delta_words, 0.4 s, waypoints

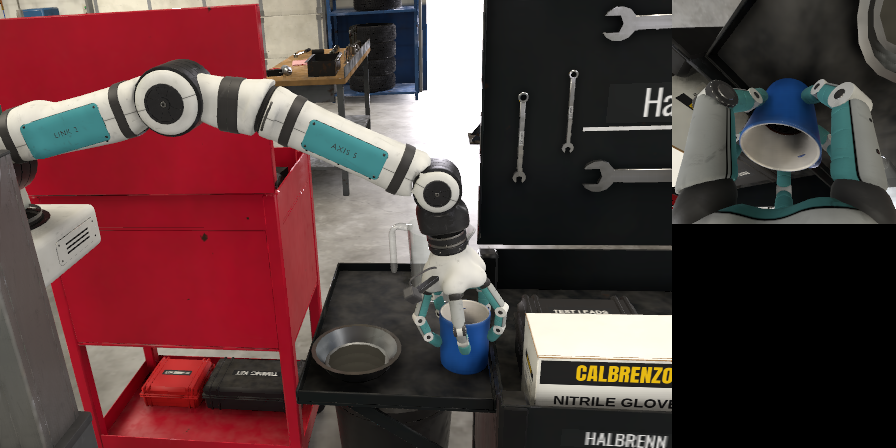R 173 549 864, 17 99 -3, 18 0 98, 71, tips 0 -43 146, 43 -13 146, 26 36 146, -26 35 146, -41 -13 146. Camera 1581, -2 38 93, 100 6 0

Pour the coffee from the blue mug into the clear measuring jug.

R up 2 near 1 tipaway 0 close 14t500520493i469510488m481474488r518475488l529509488
